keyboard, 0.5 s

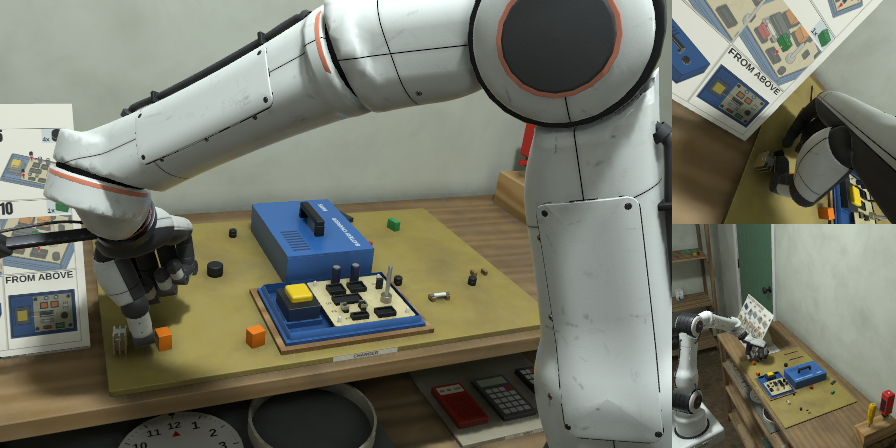R -194 474 696, 20 98 5, -24 0 97, 7, tips 24 46 155, 25 87 156, 9 62 105, -14 58 94, -31 55 84. Base. Camera 1310, 4 41 91, 100 -9 0

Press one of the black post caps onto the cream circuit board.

> f2 x7 thumb 0 5 1 index 0 -5 0
